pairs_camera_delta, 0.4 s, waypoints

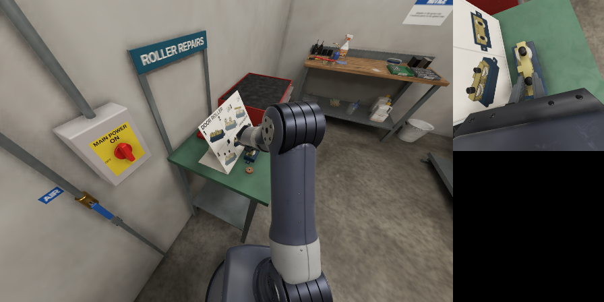R 145 -20 844, 28 20 94, 89 32 -33, 17. Base. Camera 669, 0 -70 -72

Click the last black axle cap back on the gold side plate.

position x=+0 y=+3 z=+3 rotation rx=+0.1 ry=-0.1 rz=+0.0 grip=-17 | base forward=+0 left=+0 turn_left=+0.0
